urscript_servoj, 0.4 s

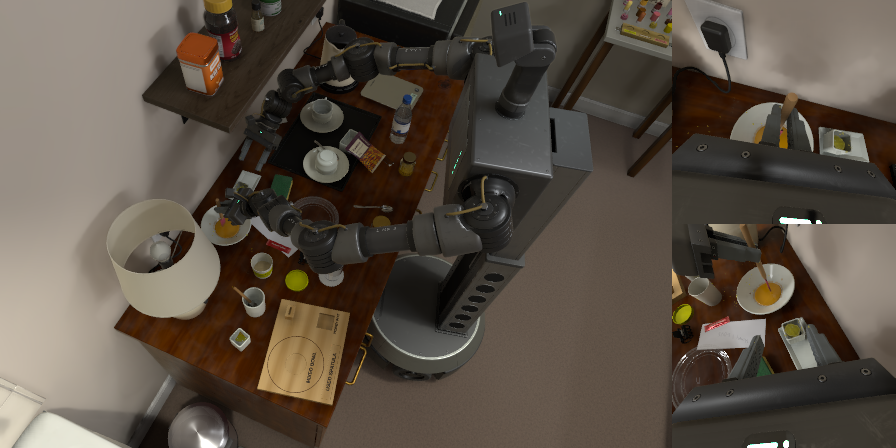R joints 69 16 -91 42 -33 22 -126, 727 -96 148, 31 67 -68, 91 -42 0, 60. L joints 67 12 -105 57 -8 -34 -76, 775 91 137, 81 -15 -57, -18 -98 0, 11. Torso joints 841. Base. Camera 342 865 1458, 4 -51 -86, -98 -18 6
servoj([1.2080, 0.2814, -1.5965, 0.7337, -0.5802, 0.3870, -2.1957]) # right
rq_move(115) # right
servoj([1.1734, 0.2089, -1.8239, 0.9946, -0.1370, -0.5859, -1.3281]) # left
rq_move(231) # left
set_torso([0.841])
set_base([0.000, 0.000, 0.0000])

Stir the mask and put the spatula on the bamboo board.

servoj([1.2081, 0.2448, -1.8404, 1.0932, -0.1657, -0.6368, -1.2875]) # left
rq_move(255) # left
set_base([0.000, 0.000, 0.0001])
